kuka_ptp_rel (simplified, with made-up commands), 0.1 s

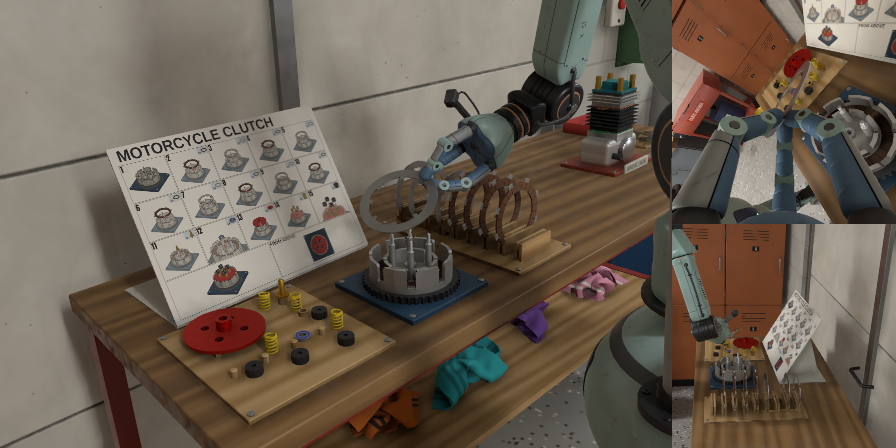R joints 33 29 124 68 78 4, 392 0 1041, 26 88 -39, 17 -44 -88, 0, tips 0 -9 146, 5 4 146, -6 4 146. Torso joints 306. Base. Camera -214 694 1334, 72 -59 -37, -65 -75 -6

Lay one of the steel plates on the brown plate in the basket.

PTP_REL {A1 1.56, A2 1.43, A3 3.36, A4 5.63, A5 -0.40, A6 -0.94}
GRIP(5.6)
